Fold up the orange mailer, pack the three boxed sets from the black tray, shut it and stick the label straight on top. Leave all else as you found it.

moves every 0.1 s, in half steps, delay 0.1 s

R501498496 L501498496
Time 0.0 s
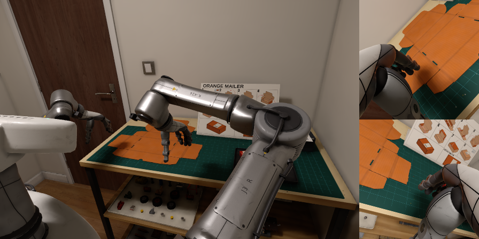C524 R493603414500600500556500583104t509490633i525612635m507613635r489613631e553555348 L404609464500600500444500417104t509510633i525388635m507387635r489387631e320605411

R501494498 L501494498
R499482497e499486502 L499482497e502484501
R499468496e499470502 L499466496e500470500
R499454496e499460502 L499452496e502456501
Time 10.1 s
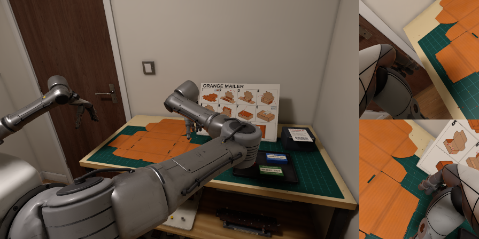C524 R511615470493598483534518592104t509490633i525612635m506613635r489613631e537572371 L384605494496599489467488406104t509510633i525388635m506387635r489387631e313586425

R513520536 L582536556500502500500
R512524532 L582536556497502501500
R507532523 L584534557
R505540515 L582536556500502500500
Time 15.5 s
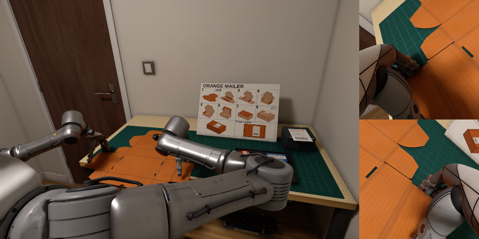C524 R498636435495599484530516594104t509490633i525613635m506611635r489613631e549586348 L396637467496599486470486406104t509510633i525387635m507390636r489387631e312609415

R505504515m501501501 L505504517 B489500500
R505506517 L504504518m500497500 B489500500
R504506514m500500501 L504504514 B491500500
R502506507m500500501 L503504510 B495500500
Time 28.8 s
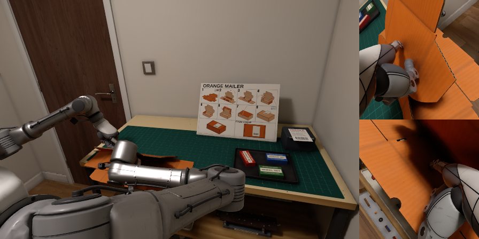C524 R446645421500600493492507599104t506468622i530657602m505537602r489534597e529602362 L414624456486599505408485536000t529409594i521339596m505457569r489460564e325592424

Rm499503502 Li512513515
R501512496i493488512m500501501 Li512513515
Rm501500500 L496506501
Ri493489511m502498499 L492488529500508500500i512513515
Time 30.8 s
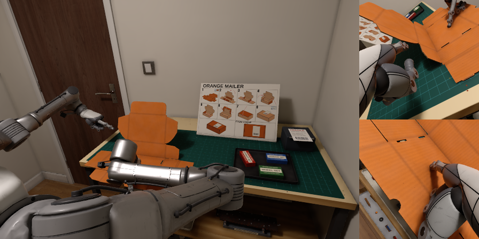C524 R445645421500600493491507599104t506468622i528656604m507534602r489534597e529602362 L387625501517599496404517522000t529409594i529344604m505457569r489460564e333583428

Rm498501496
Ri499487513m497505499 L501500498
Ri500488512m498505502 L503500499
Ri501489511m499503503
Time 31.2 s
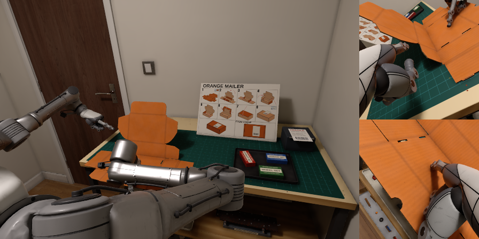C524 R445645421500600493491507599104t506468622i528656603m505534598r489534597e529602362 L387626501517599497404517522000t529409594i529345604m505457569r489460564e333583428

Ri502489512m500504506
Ri502489511m500505508
Ri501490511m501507509
Ri500488512m501507508
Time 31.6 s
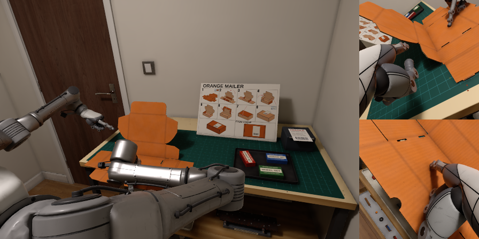C524 R446645421500600492491508599104t506468622i530656603m505536601r489534597e529602362 L387626501517599497404517522000t529409594i529345604m505457569r489460564e334583428

Ri499488513m501506507
Ri497487513m500503504
R503504497i496487513m499501502 L491496484499498502500
R505484498488498498500m498499499 L470494453500494506500
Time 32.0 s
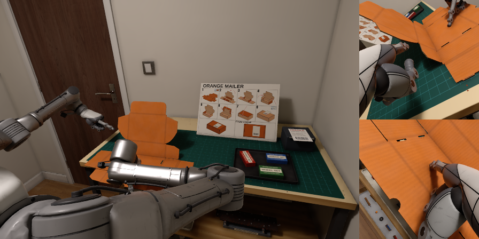C524 R446645421500600492492508599104t506468622i530656603m506538604r489534597e529601362 L387625500516599497404517522000t529409594i529345604m505457569r489460564e331584427

R510468497487494495500i495487512m497497496 L452490426501492509500
R517464500482486492500i496491509m499497496 L443488408503490510500
R527466507478478490500i498500500 L449490402501490509500
R530468512476474490500i502509492m502500500 L463500398499490508500e404508441
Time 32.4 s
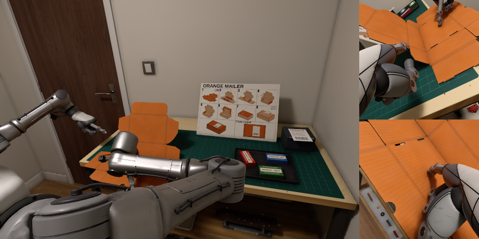C524 R449639421505598483485517597104t506468622i525644615m504536601r489534597e530592365 L377624485509600499402509516000t529409594i529345605m505457569r489460564e305590416

R531470515476472490500i503510490 L481510396499490504500e415504441
R530472517478472490500 L496518395498490499500
R526472517479474488500i502503496 L509524395497488497500
R525472519479474488500 L517526396498488495500
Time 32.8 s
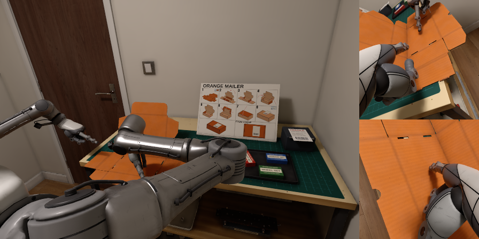C524 R455633424517594469468535588104t506468622i528654605m505536601r489534597e530580370 L374627464507600500401507508000t529409594i529345605m505457569r489460564e288592402

R524472523480474491500 L520528395499488496500
R524474523480474491500 L522528395499490496500
R522474522481474489500 L523528398498490493500
R519474526479472488500 L521528397498488493500
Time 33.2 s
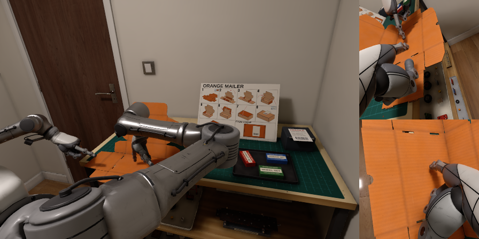C524 R461627429531586460455551573104t506468622i529655604m505536601r489534597e525572376 L378633442509600501400509500000t529409594i529345605m505457569r489460564e278594390

R516476527479472488500 L521528397499488496500
R515476529481474489500 L523528398499490496500
R515480524484478492500 L521524410499490496500
R509488512491486495500 L512514447
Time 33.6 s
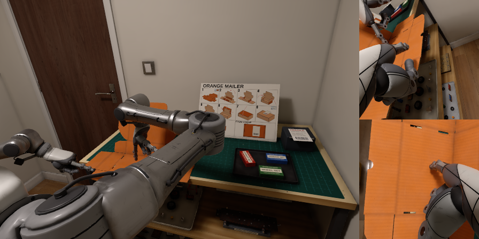C524 R465622435546576455447565555104t506468622i529655604m505536601r489534597e516567382 L382639421513599502401513491000t529409594i529345605m505457569r489460564e273599379

L505504480
hold
hold
R501498498500500500500
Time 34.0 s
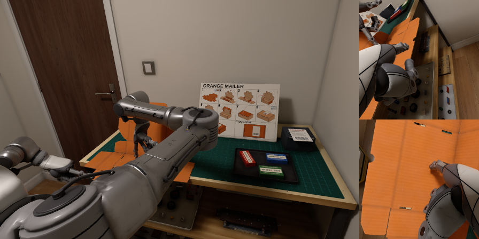C524 R465621436549574455445567551104t506468622i529655604m505536601r489534597e515567383 L383640417513599502402514489000t529409594i529345605m505457569r489460564e273600378

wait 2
L501498498
hold
L501498498
hold
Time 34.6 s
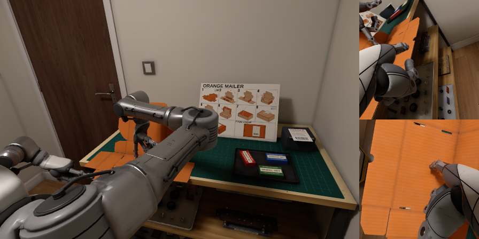C524 R465621436549574455445567550104t506468622i529655604m505536601r489534597e515567383 L383640417513599502401514489000t529409594i529345605m505457569r489460564e273600378

Rt500500501m500500495r500499495 L501498498
Rt501508505m501494487r501494488
Rt502518509m501494487r501495488
Rt503521509m500496489r501496488
Rt503522507m500500493r501499491
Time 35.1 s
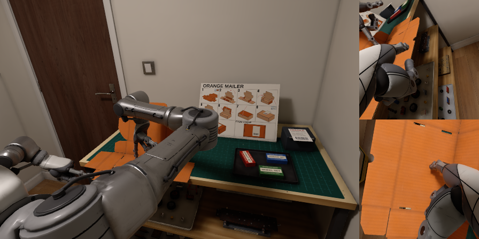C524 R465621436549574455445567551094t508483630i529655604m506531587r490529584e515567383 L383640417513599502401514489000t529409594i529345605m505457569r489460564e273600378

Rt504531507m500502495r500500493
Rt507544505m500502495r500502494
Rt507546501m500503495r500502495
Rt508545492r500503496
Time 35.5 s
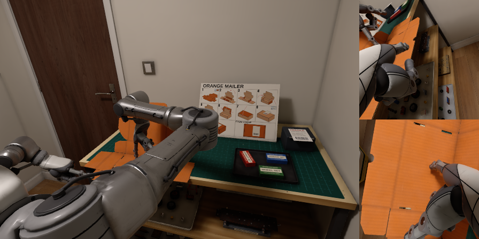C524 R465621436549574455445567551052t514527638i529655604m506534581r491530575e515567383 L383640417513599502401514489000t529409594i529345605m505457569r489460564e273600378

Rt508543485m500502495r500503496
Rt508540480m500502494r500503496
Rt508534475m500502494r499503496
Rt506525475m500502494r499503496
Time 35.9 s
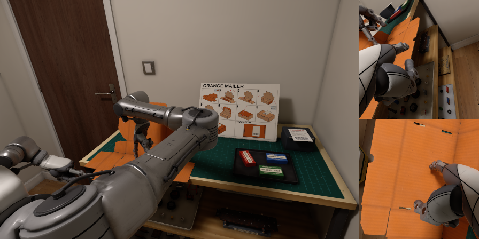C524 R465621436549574455445567550007t524574620i529655604m505539576r490534570e515567383 L383640417513599502401514489000t529409594i529345605m505457569r489460564e273600378

Rt505516477m501502494r499503496
R506508496t503508485m501502495r500503497 L513512492500498500500
R511522493500496500500t502504490m501502495r500504497 L532530486500496500500
R511528493r500504497 L545542482500494500500
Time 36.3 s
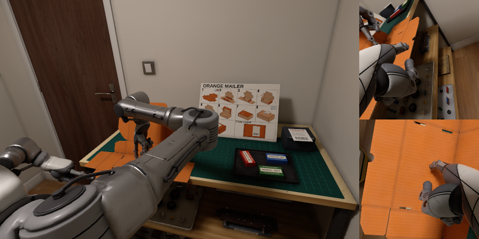C524 R466623436550574455445567550000t528589597i529655604m506543572r490538565e516568383 L386643416514599501402514488000t529409594i529345605m505457569r489460564e275605378

R506522496m500501497 L547542480501494498500
R501516498 L546542478503494499500
R501516498 L544544477502494501500
R501518496 L545544480500494500500
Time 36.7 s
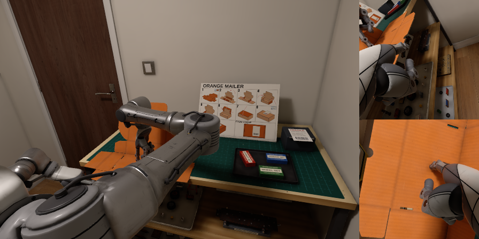C524 R467627436550575456444567550000t529590594i529655604m506544570r490541563e516570382 L396653412514599502402514484000t529409594i529345605m505457569r489460564e284620377

R501524496 L545542480500494500500
R503526497i500500501 L532530486
Ri500499501
Ri500500501 L503502503
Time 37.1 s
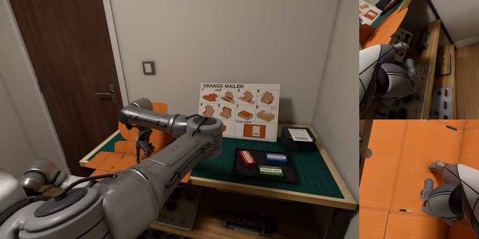C524 R467629436546578458442562552000t529590594i529654606m506544570r490541563e518572381 L402659409513599502403513481000t529409594i529345605m505457569r489460564e290629375

Ri499501499
R499518496i498503497 L500500500
Ri498505493
Ri498507491 L505498504
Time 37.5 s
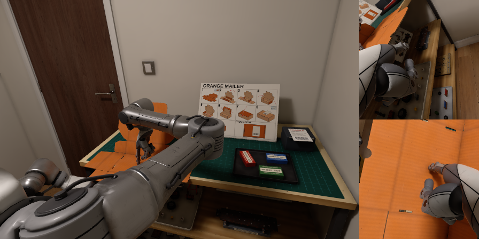C524 R467629436546579459441562552000t529590594i529653607m506544570r490541563e518572380 L402659409513599502403514481000t529409594i529345605m505457569r489460564e291629375

Ri498506492 L519498517e523512514
Ri498507490 L532498530
L539496535
Ri498502497 L536488531
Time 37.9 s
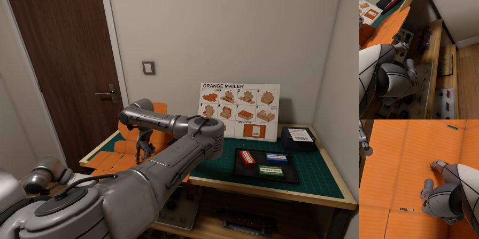C524 R467630436546578458441562552000t529590594i527660597m506544570r490541563e518573381 L408659414513599502403514481000t529409594i529345605m505457569r489460564e297631380

Ri501496505 L521462520r500499500
Ri506494509 L509436512501498503500
Ri512494509 L503422510499494508500r501498500
Ri513495508 L504420512496490518500i500499499
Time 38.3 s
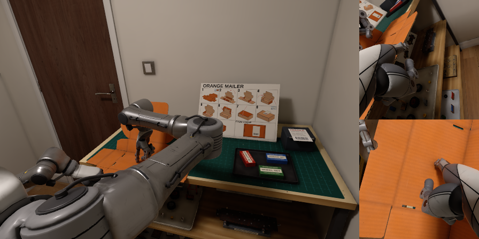C524 R467630436546578458443563553000t529590594i525662595m506544570r490541563e518572381 L411649418511599503403511479000t529409594i530347607m505457569r489459563e301628388

Ri512492510 L509422518493488525500i498495493r501499501
Ri512487515 L513426524492488529500i494495493r500500501
Ri512487514 L517434531489488532500i490495493r500501501
Ri512491510 L518444538488488534500i487494493r499501500
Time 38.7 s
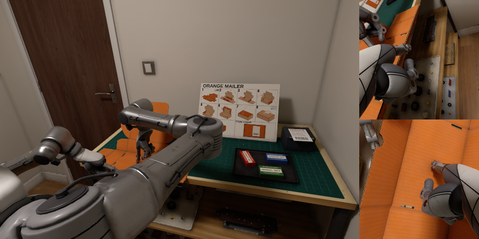C524 R466629437546578458443562554000t529590594i530658601m506544570r490541563e517572381 L412635422490599497404490473000t529409594i531348609m505457569r490458564e312615407

Ri511496504 L521454548488492534500i487494493
Ri509501498 L522468552489494532500i488495493
Ri507504494 L521490556491496525500i491495493
Ri505503494 L519506549496496518500i495495493
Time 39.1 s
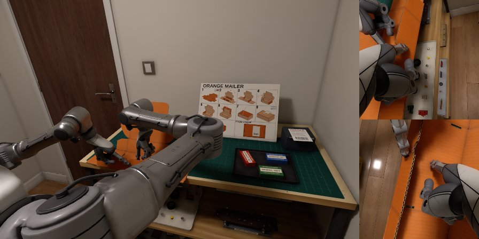C524 R467630436546578458443563554000t529590594i532661597m506544570r490541563e518572381 L416629432468594489410466473000t529409594i524344604m505457569r489459564e327603420

Ri502502496 L508506530i500495493
Rt500499500i499497505 Li504496494
Rt500498499i493489514 Li504496494
Rt499496501i491489514 Li502496494
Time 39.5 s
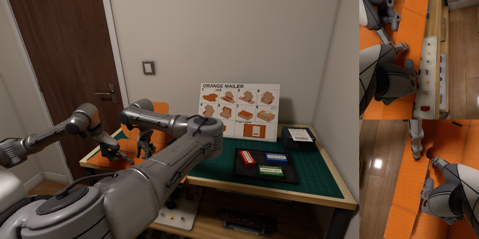C524 R467630436546577457444563553000t529590593i531661596m506544570r490541563e518572381 L416629436466593489411464473000t529409594i532344603m505457569r489459564e329602421

Rt499495501i491489514 L502504501i499495493
Rt499495501i492488513 L502504501499496504500i494495493
Rt500497499i495488514 L502504501i489495493
Rt500500496i498488514 L500500494501496503500i487495493
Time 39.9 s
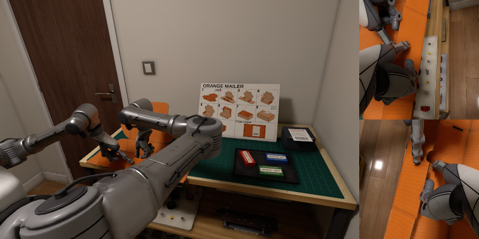C524 R466629436546578458442562552000t528586592i526659600m506543569r490541563e517572381 L416629436466593489411465472000t529409594i534343602m505457569r489459564e329602421

L493496472504496495500
Rt501507500i506494507 L484494454505496485500i487495492e462528476
Rt501506503i509495505e483494513 L478508448508498477500i493497494e445550458
Rt500504505i512495505 L473520448507500473500i501498497e432554445
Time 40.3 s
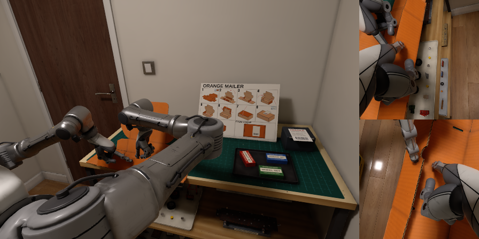C524 R467630436546578458442562552000t529590591i527660599m506544569r490541563e518572381 L414629428476597493408475471000t529409594i521338595m505457569r489459564e322607416

Rt500501503i512491509 L476518464505500480500i510500501e445534458
Rt500500502i511486514 L486508485i513502503e473512480
Li513505507e495504496
Ri507487514 Li509508510
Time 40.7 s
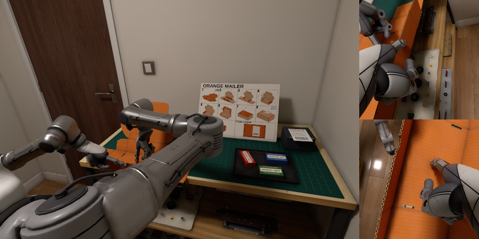C524 R467629437546578458443562553000t529590595i534658600m506544569r490541563e518571381 L411632424485599495406484471000t529409594i534340598m505457569r489459564e315612411

R503500499500500500500i502490511 L501498498500500500500i500507509
Rt500500499i498492510 Li494502504
Ri490494507 Li492499500
Ri487502499 Li491498498
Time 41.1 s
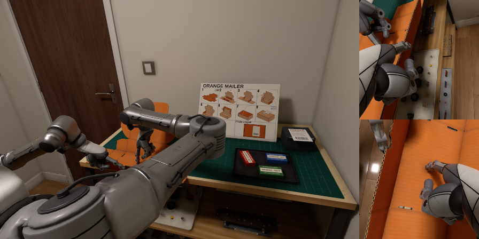C524 R466629437544580459442560555000t529590595i534650609m506544569r490541563e519571380 L411631424485599495406484471000t529409594i532345605m505457569r489459564e314612410

R501502496i487505495 Li490495493
Ri488508489 Li490495493
Ri492509488 Li494495493
Ri501505493 Li501495493
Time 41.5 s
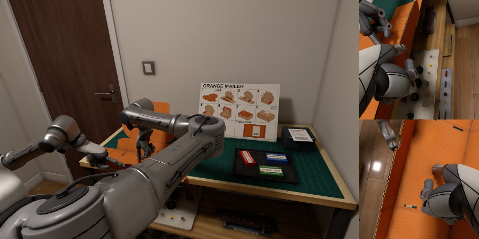C524 R467629437545579459442561554000t529590594i519657602m506544569r490541563e519571380 L411632424485599495406484471000t529409594i521342600m505457569r489459564e314612411

R499502496497500497500i512505494 L503498499i510496494
R501508492491498490500i514504494 L506498502499498502500i512498497
R502514488486496485500i514504494 L504500501i510501501
R500516487i514503495 L485508488501502496500i502503504
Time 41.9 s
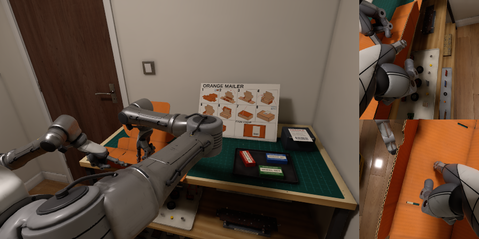C524 R467629436548576456445565552000t529590594i523663594m506544569r490541563e517571382 L412631424484599495406483470000t529409594i533339596m505457569r489459564e316611411

Ri514501498 L460510475503502492500i497504506
Ri513496505 L431492478501500504500i495505506
Ri512488516 L413474489494496517500
L404470501493494519500
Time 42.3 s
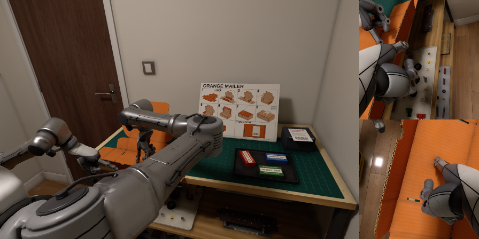C524 R467630436548577457444564553000t529590594i529663592m506544569r490541563e517571381 L399630420482598495407481470000t529409594i529345604m505457569r489459564e304608406

Ri512488515 L402476508495494515500
Ri511488515 L400484514
R503516486487494489500 L401488516499496504500
R504516489i506492509 L402492521499494502500e421458436
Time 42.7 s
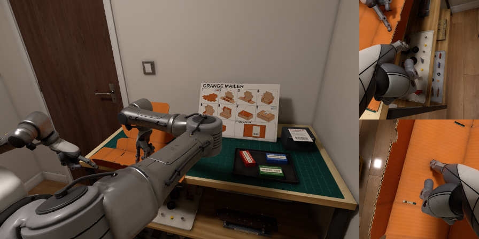C524 R466629436547577457444563553000t529590594i532660599m506544569r490541563e517571381 L378627423476597492409475467000t529409594i529345604m505457569r489459564e286597397

Ri503492509 L411494520499494502500e436462442
Ri501492510 L447496511
Ri498488514 L484496503
Ri498488514
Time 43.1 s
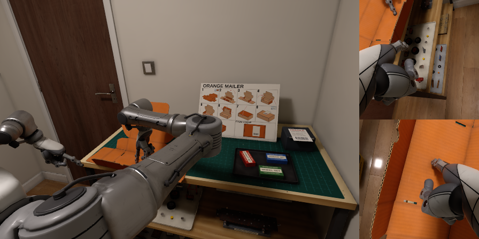C524 R467629436547577457444564553000t529590594i530661597m506544569r490541563e517571381 L365626426476597491410475465000t529409594i529345604m505457569r489459564e276591389

Ri497488514
Ri497488514
Ri498488514
Ri500488514 L504500499
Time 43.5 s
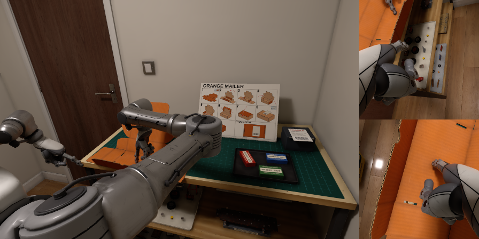C524 R466629436547577458442563552000t529590594i528660598m506544569r490541563e517571381 L365626426476597491410474465000t529409594i529345604m505457569r489459564e277591389

Ri501488514
Ri503487514
Ri504487514
Ri505487514
Ri505487514
Ri505487514 L492516516502504494500
